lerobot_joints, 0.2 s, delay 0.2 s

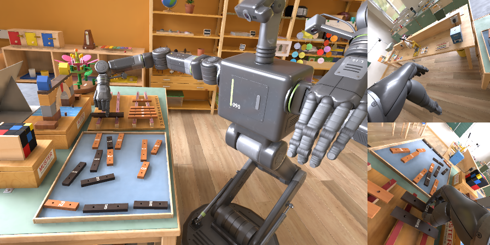R joints 77 88 -85 61 134 -79 -96, 364 -610 80, -1 0 -100, 51 86 0, 10, tips 15 29 124, 15 64 126, 7 44 67, -10 41 60, -22 41 55. L joints 98 65 -37 111 83 -113 38, 415 341 403, 0 0 -100, -100 0 0, 96, tips 15 12 123, 21 -106 124, 4 -106 125, -13 -107 122, -28 -104 102. Torso joints 214. Base. Camera 805 450 586, -60 -67 -44, -76 65 7
{"right_j1.pos": 77.4, "right_j2.pos": 88.2, "right_j3.pos": -84.6, "right_j4.pos": 60.9, "right_j5.pos": 134.0, "right_j6.pos": -78.8, "right_j7.pos": -95.6, "right_grip.pos": 11, "right_thumb_x.pos": 15.5, "right_thumb_y.pos": 28.6, "right_thumb_z.pos": 124.3, "right_index_x.pos": 15.3, "right_index_y.pos": 63.7, "right_index_z.pos": 126.0, "right_middle_x.pos": 6.8, "right_middle_y.pos": 43.9, "right_middle_z.pos": 67.3, "right_ring_x.pos": -10.2, "right_ring_y.pos": 40.8, "right_ring_z.pos": 60.2, "right_little_x.pos": -21.6, "right_little_y.pos": 40.7, "right_little_z.pos": 54.7, "left_j1.pos": 97.6, "left_j2.pos": 64.6, "left_j3.pos": -36.9, "left_j4.pos": 111.4, "left_j5.pos": 82.6, "left_j6.pos": -113.2, "left_j7.pos": 38.3, "left_grip.pos": 100, "left_thumb_x.pos": 15.1, "left_thumb_y.pos": 12.0, "left_thumb_z.pos": 123.1, "left_index_x.pos": 21.1, "left_index_y.pos": -105.7, "left_index_z.pos": 124.2, "left_middle_x.pos": 4.0, "left_middle_y.pos": -106.2, "left_middle_z.pos": 125.3, "left_ring_x.pos": -12.5, "left_ring_y.pos": -106.9, "left_ring_z.pos": 121.5, "left_little_x.pos": -28.1, "left_little_y.pos": -104.4, "left_little_z.pos": 102.2, "t1.pos": 213.6, "forward.pos": 0.0, "left.pos": 0.0, "turn_left.pos": 0.0}

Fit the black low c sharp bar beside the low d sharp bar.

{"right_j1.pos": 76.8, "right_j2.pos": 87.7, "right_j3.pos": -84.9, "right_j4.pos": 60.0, "right_j5.pos": 134.5, "right_j6.pos": -79.0, "right_j7.pos": -96.9, "right_grip.pos": 0, "right_thumb_x.pos": 16.1, "right_thumb_y.pos": 33.8, "right_thumb_z.pos": 123.2, "right_index_x.pos": 16.0, "right_index_y.pos": 58.3, "right_index_z.pos": 124.2, "right_middle_x.pos": 6.7, "right_middle_y.pos": 43.8, "right_middle_z.pos": 67.9, "right_ring_x.pos": -10.4, "right_ring_y.pos": 41.0, "right_ring_z.pos": 60.1, "right_little_x.pos": -21.0, "right_little_y.pos": 40.0, "right_little_z.pos": 55.4, "left_j1.pos": 97.6, "left_j2.pos": 64.6, "left_j3.pos": -36.9, "left_j4.pos": 111.4, "left_j5.pos": 82.6, "left_j6.pos": -113.2, "left_j7.pos": 38.3, "left_grip.pos": 100, "left_thumb_x.pos": 15.1, "left_thumb_y.pos": 12.0, "left_thumb_z.pos": 123.1, "left_index_x.pos": 21.1, "left_index_y.pos": -105.7, "left_index_z.pos": 124.2, "left_middle_x.pos": 4.0, "left_middle_y.pos": -106.2, "left_middle_z.pos": 125.3, "left_ring_x.pos": -12.5, "left_ring_y.pos": -106.9, "left_ring_z.pos": 121.5, "left_little_x.pos": -28.1, "left_little_y.pos": -104.4, "left_little_z.pos": 102.2, "t1.pos": 213.7, "forward.pos": 0.0, "left.pos": 0.0, "turn_left.pos": 0.0}
